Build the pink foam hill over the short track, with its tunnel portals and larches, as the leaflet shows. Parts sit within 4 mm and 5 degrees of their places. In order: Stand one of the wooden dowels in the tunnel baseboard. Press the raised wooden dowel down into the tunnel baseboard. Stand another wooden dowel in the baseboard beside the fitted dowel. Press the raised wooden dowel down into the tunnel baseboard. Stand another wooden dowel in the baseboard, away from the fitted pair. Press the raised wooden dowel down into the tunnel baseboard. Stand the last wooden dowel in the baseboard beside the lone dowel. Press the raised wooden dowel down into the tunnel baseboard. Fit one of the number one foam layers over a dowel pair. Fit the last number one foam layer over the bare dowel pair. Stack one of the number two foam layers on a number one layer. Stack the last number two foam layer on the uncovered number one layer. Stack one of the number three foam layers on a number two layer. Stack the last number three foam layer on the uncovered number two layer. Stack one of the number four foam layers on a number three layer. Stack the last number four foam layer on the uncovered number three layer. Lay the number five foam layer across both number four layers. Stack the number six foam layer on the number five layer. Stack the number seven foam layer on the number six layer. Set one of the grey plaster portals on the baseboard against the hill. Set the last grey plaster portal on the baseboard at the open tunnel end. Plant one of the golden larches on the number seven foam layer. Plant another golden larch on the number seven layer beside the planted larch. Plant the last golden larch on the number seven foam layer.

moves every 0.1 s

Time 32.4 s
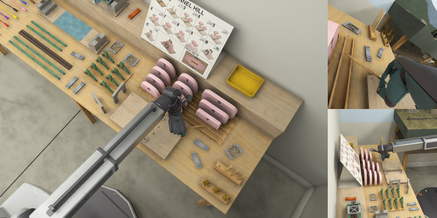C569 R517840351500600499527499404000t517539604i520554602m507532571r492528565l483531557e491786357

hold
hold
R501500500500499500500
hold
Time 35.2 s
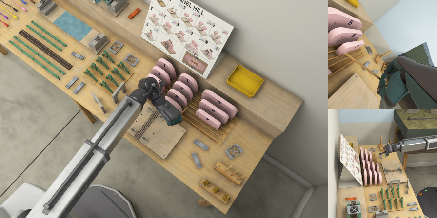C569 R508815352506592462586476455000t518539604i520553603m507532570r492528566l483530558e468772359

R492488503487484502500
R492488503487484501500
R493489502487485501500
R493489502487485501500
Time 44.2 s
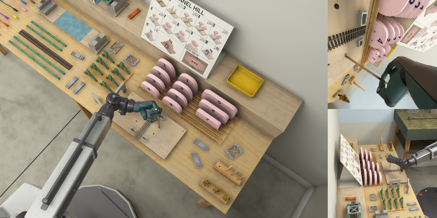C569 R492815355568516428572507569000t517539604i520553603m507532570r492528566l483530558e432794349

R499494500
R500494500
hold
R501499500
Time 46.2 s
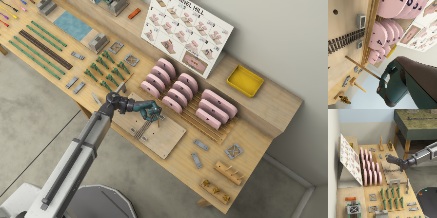C569 R492815356567518428572507569000t517540604i520553603m507532570r492528566l483530558e431794350

R503500496503500502500
hold
hold
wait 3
Rt500503498i500498498r500500499l500500501
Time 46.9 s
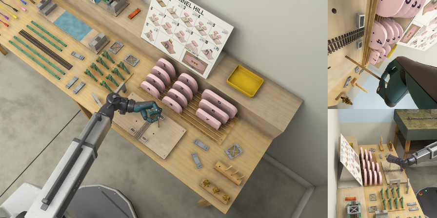C569 R492816355567521429572506569000t518539604i520553603m507532570r492528566l483530558e432793349

Rt499500500i500501500r500501500l500501500
Rt500499500r499500500l501500500
Rr500500499l501500500
Rt501498500i500501501r500499500
Rt500495502i499506501m500501508r500500503l500499504
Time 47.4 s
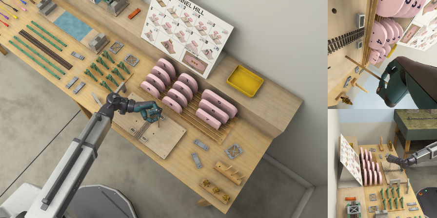C569 R492816355567521429572506569000t518538604i520555604m507532570r492528566l483530558e432793349

Rt500492501i498509502m500502509l500501509
Rt500490501i498510501m500502509r499502509
Rt500494500m500502506l500501505
Rt500498499m500502505r499502505
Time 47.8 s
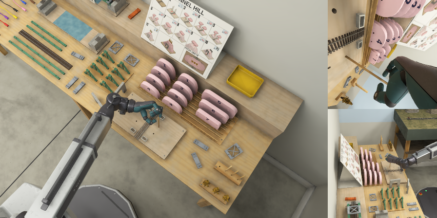C569 R492816355567521429572506569006t518529605i518565605m507535581r492530575l482531566e432793349

Rt500501499r500501503l500501502
Rm499501503r500501502l500501502
R501495500m499501503l500502504
R501484500l500501503
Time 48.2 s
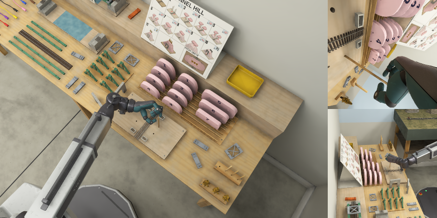C569 R492814355567521429572506569006t518530604i518566605m506536585r492531578l482532569e432792349

R501475499
R502470498m500500502
R508474492499500496500
R518484482497501490500
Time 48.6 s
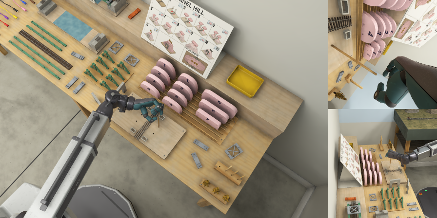C569 R494803353568518429572504569006t518530604i518566605m506536587r492531578l482532570e432784347

R525492475495501485500
R528496472494501483500
R525499474495501485500
R519500480497501489500
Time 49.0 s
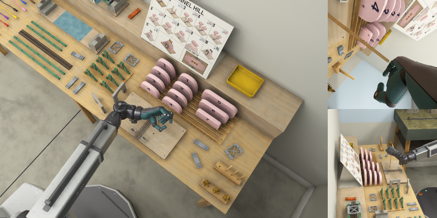C569 R505800342568498427573492568006t518530604i518566605m506536587r492531578l482532570e439792339

R512500488498500493500
R506500495
R502500498499500499500
R501500500
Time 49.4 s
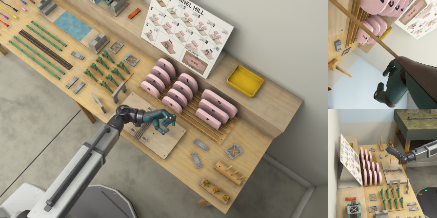C569 R506800340568494427572490568006t518530604i518566605m506536587r492531578l482532570e442795336

hold
hold
hold
R501505500
R501510501
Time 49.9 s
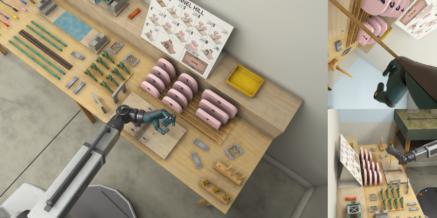C569 R507801340568494427572490568006t518530604i518566605m506536587r492531578l482532570e442795336

R501511501
R501509501
R501508500
R501509499500501500500
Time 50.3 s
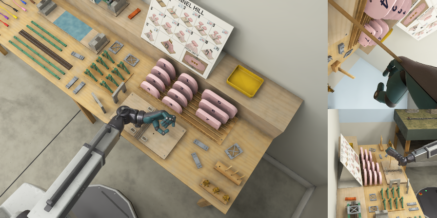C569 R506805340568495427572490568006t518530604i518566605m506536587r492531578l482532570e442798337

R502510500
R502511500
R502512500
R502513501
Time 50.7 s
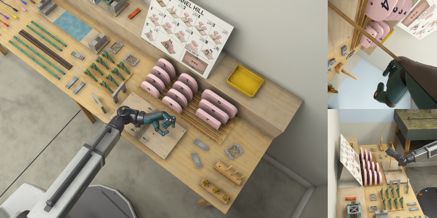C569 R506807340568498426573489567006t518530604i518566605m506536587r492531578l482532570e442799337

R502513501
R502513501
R502511500
hold
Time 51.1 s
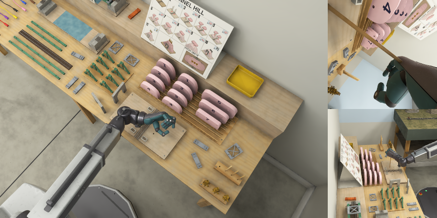C569 R507809340568500426573489567006t518530604i518566605m506536587r492531578l482532570e442801337

hold
hold
hold
R501493500
R503480497494499496500
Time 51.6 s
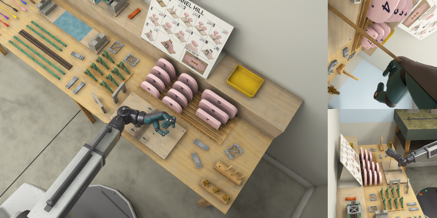C569 R507807340568498427573490568006t518530604i518566605m506536587r492531578l482532570e442800337

R514475484494498498500
R527480468496497501500
R538493457497495504500
R546504453497494505500
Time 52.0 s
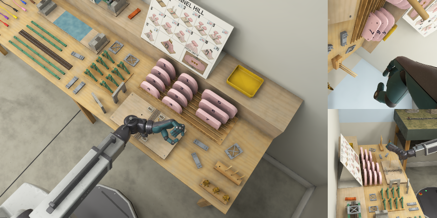C569 R519801326572497430570496572006t518530604i518566605m506536587r492531578l482532570e449793324

R552513458498494504500
R556519465499495503500
R559523471499495503500
R560525476500495502500
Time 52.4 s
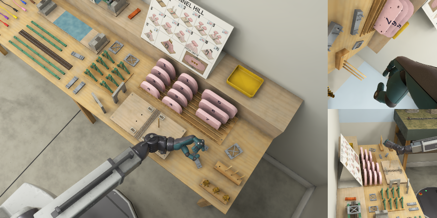C569 R543809312576499436564501576006t518530604i518566605m506536587r492531578l482532570e468797309

R559525480500496501500
R557525483500496500500
R545520488501497500500
R532514492501497500500
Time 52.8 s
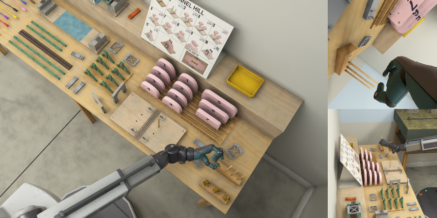C569 R564818306579499439561501579006t518530604i518566605m506536587r492531578l482532570e488805302

R517508496
hold
hold
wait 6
R500500501
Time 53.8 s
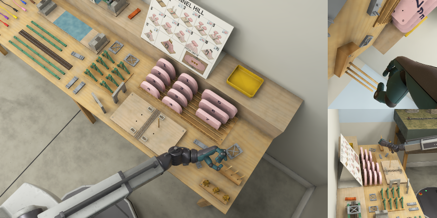C569 R567820305580499440560501580006t518530604i518566605m506536587r492531578l482532570e492807300

hold
hold
hold
R508500495t500503500i500497500
R515499490t500502499i500497499m500500499r500500499
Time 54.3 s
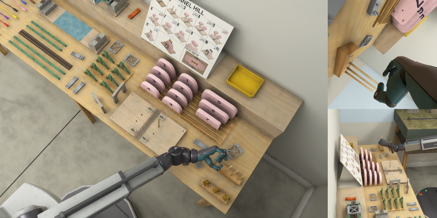C569 R568820305580499440560501580006t518530604i518566605m506536587r492531578l482532570e492807300

R517499488t500501500i500499500m500501500r499500500
R514500489i500499499m500501500
R508500494t500502499i500497498m500499498r500499498l501500499
R503500498t499500500i500499500m500499500r501500500l500500501
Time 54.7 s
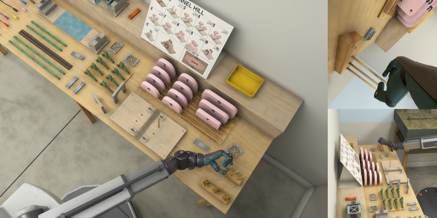C569 R574819301580500440560501580003t518532604i518563604m506536586r491531578l482532570e497807296

Rt500502499i500498499m500499499r500500499l501500500
Rt500500501i500501501m500501501r500501500l500500501
Ri500499500m500501501
Rt500504501i500496500
Rt500505500
Ri501496500r500499500
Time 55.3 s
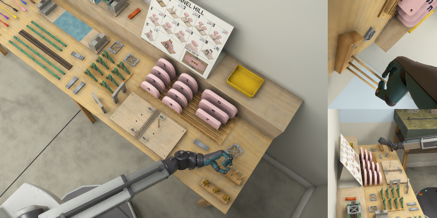C569 R574819300580499440560501580000t517537604i519559604m506536587r491532578l482532570e497807296

Ri501495499
Rt500502500i501495499
Ri500495499
Rt500502500i500497499
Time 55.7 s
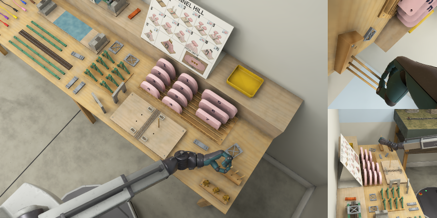C569 R574819300580499440560501580000t517539604i520554603m506536587r491531578l482532570e497807296

Rt500503500
Rt500500499
Rt501502497i501496497m500499498r500500497l501500499
Rt501504496i501494496m500498496r500499496l502499496
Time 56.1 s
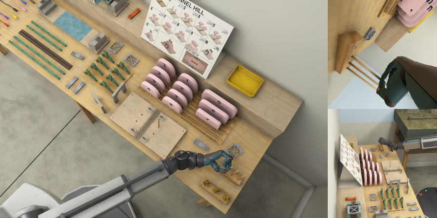C569 R574819300580499440560501580000t518539604i520553602m506536586r491531577l482532570e497807296

Rm500498496r500499496
Rt500506496m500498496r500499496l502500496
Rm500498496r500499496l502500496
Rm500499496r500499496l501499496
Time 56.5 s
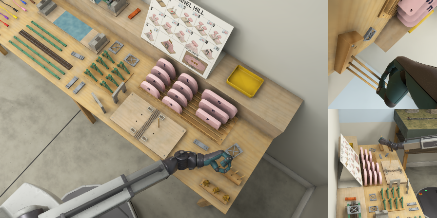C569 R574819300580499440560501580000t518538604i520552602m506533581r492530573l484531564e497807296

Rm500499496r500499496l501499496
Rm500499496r500499496l501499501
hold
Rl501500502
Rl501500502
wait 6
R500492501
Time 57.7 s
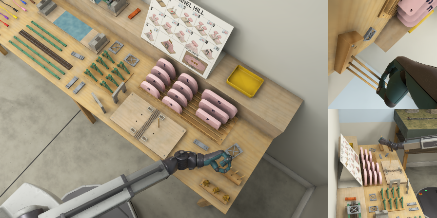C569 R574819300580499440560501580000t518538604i520552602m507532576r492529571l484529562e497807296

R499483502
R499474502
R497471502
R481473506500502501500
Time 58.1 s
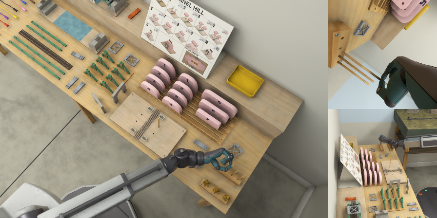C569 R573809301580500440560501580000t518538604i520552602m507532576r492529571l484529562e496798297

R463480510500504501500
R448488515500505500500
R440495517499506500500
R437498517499507500500
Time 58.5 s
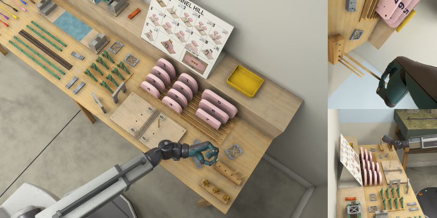C569 R552803306576500435565501576000t518538604i520552602m507532576r492529571l484529562e478792303

R437498517500507500500
R436498519500507500500
R437499521500506500500
R438499524
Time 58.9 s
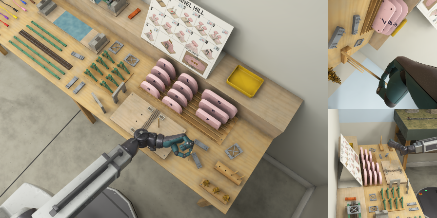C569 R525802314570500429571501570000t518538604i520552602m507532576r492529571l484529562e455791312

R441499527
R443500532500499500500
R444501536500496500500
R446501539500494500500
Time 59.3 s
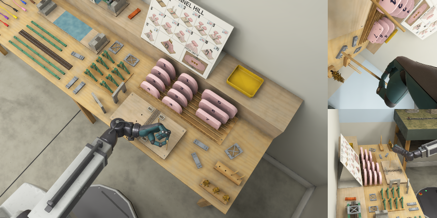C569 R499802327572500431569501572000t518538604i520552602m507532576r492529571l484529562e434790320

R451502540500492500500
R466509543500488500500
R483517543500485500500
R496524529500489500500
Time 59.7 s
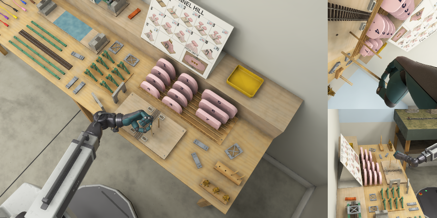C569 R484805344582499443557501582000t518538604i520552602m507532576r492529571l484529562e420793327

R501525513500495500500
R502517503500498501500
hold
R501501500
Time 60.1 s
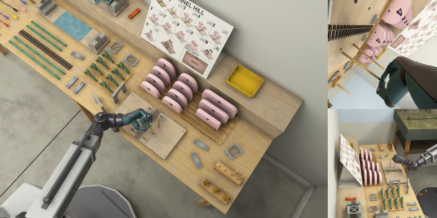C569 R484812348585500447553501585000t518538604i520552602m507532576r492529571l484529562e420799328

hold
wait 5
R502500499
hold
R502500500
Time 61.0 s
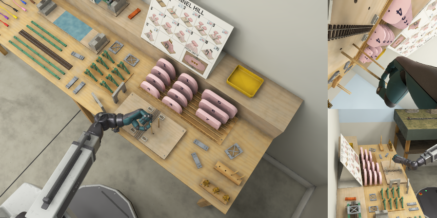C569 R484812347585500447553501585000t518538604i520552602m507532576r492529571l484529562e420799328

hold
hold
R503504502
R505506503501500500500
R504505502
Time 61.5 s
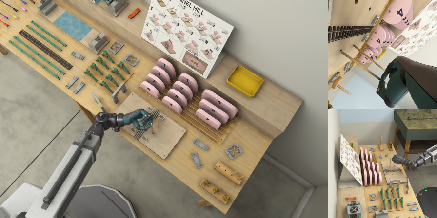C569 R485813348585500447553501585000t518538604i520552602m507532576r492529571l484529562e421800329

R503503501
R503502500
R503502500
hold
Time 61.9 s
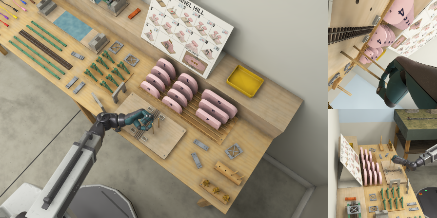C569 R486814348585500447553501585000t518538604i520552602m507532576r492529571l484529562e422801329

R502501500
R502502500
R501502499501500500500
R500501498502500500500
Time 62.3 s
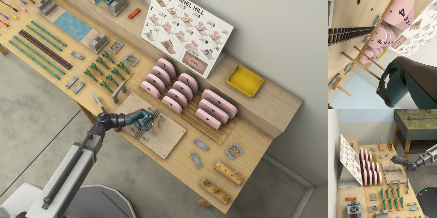C569 R486815348585500447553500585000t517538604i520552602m507532576r492529571l484529562e422801329

R501501497503500500500
hold
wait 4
Rt500503498i500498499r500500499l500500501
Rt501500500i500500501r500501500l499500500
